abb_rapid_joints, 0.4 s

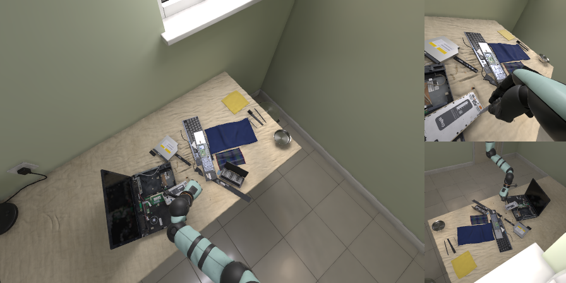R joints -22 2 75 57 -56 41, 398 5 868, 9 20 -98, 35 -92 -16, 0, tips 15 38 124, 21 54 125, 5 51 124, -12 43 55, -28 40 51. Torso joints 596. Base. Camera 246 -34 1777, 30 -22 -93, -59 -81 0
MoveAbsJ [-22.4,2.5,74.6,57.4,-56.1,41.3], vmax, fine, tool0;
g_MoveTo 0.0;
Set_thumb [14.8,38.3,123.6];
Set_index [21.0,53.8,125.4];
Set_middle [5.0,51.4,123.8];
Set_ring [-11.8,42.9,55.3];
Set_little [-27.7,39.9,50.8];
Set_torso [595.8];
Set_base [0.0,0.0,0.0];

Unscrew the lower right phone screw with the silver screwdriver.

MoveAbsJ [-22.2,2.5,73.3,55.7,-55.4,43.2], vmax, fine, tool0;
Set_thumb [15.6,47.5,120.5];
Set_index [20.0,45.3,122.1];
Set_middle [5.0,49.3,122.7];
Set_ring [-11.6,42.1,55.8];
Set_little [-27.5,39.9,50.7];
